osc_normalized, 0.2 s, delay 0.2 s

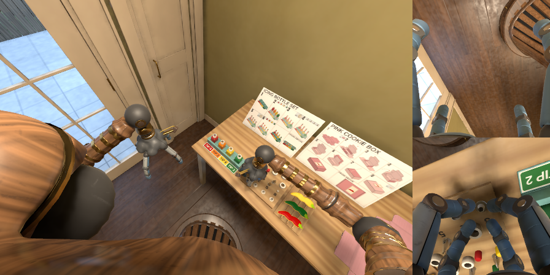R 477 -135 54, 0 0 -100, 100 -8 0, 33, tips 0 -27 179, 26 0 179, 0 26 179, -27 0 178. L 365 340 268, -1 0 -100, 0 -100 0, 195, tips 0 110 179, 110 0 179, 0 -110 179, -110 0 179. Base. Camera 103 22 934, 53 16 -83, 29 -96 0

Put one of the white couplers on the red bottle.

[0.001, 0.002, -0.015, 0.000, 0.000, 0.000, 0.66, 0.000, 0.000, 0.000, 0.000, 0.000, 0.000, 0.000, 0.000, 0.000, 0.000, 0.000, 0.000, 0.000, 0.000, 0.000, 0.000, 0.000, 0.000, -1.00, 0.000, 0.000, 0.000, 0.000, 0.000, 0.000, 0.000, 0.000, 0.000, 0.000, 0.000, 0.000, 0.000, 0.000, 0.000]
